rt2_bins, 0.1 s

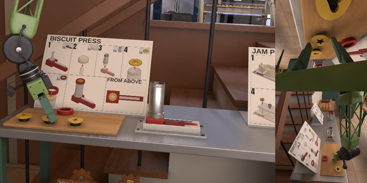R 681 66 29, 42 -2 -91, 5 100 0, 62. Base. Camera 501 -1031 373, 39 90 -22, 92 -38 5

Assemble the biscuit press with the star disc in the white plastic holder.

0 128 128 128 128 128 128 167 128 128 128
